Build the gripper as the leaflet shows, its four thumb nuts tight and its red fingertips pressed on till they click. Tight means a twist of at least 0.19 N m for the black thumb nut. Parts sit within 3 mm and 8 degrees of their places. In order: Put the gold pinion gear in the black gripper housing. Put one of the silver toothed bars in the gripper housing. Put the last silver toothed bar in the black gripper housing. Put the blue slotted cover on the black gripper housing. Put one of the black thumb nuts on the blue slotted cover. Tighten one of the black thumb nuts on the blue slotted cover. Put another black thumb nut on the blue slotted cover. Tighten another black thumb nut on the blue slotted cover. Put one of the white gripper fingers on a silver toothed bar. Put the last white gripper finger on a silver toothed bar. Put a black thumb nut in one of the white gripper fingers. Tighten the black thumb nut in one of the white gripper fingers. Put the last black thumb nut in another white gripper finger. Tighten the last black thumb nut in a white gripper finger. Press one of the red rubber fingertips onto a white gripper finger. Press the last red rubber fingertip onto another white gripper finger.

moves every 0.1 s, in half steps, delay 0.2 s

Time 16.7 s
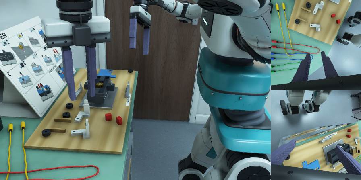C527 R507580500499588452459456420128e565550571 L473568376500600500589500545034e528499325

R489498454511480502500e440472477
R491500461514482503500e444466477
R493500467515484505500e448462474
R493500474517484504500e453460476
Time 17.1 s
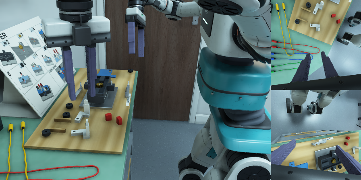C527 R505580488505591460473462411128e550545566 L473568376500600500589500545034e528499325

R492500481518486505500e461458477
R494500487518488505500e465456475
R495502492518490505500e469456477
R492500498518492505500e474460479 Le498500501
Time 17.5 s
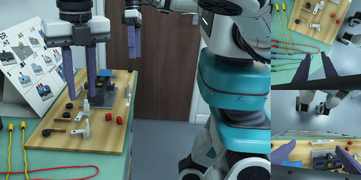C527 R503580482506596473485474405128e539536560 L473568376500600500589500545034e528499325

R491498501518492505500e480458480
R492500503516494506500e482466480
R492498503515494505500e485472484
R493498504512496504500e490468485
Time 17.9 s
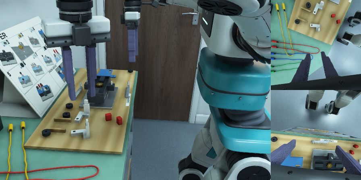C527 R501581481504599487493487401128e533527555 L473568376500600500589500545034e528500325

R494500506509498503500e495472489
R494498506508498502500e495484492
R496498505506498501500e496488493
hold
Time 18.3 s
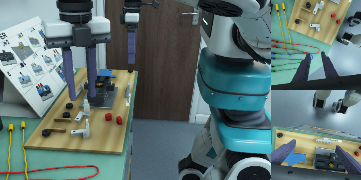C527 R500580482501600497496497400128e531520552 L473568376500600500589500545034e528500325

R500500500501500502500
hold
hold
R495522492500500500460
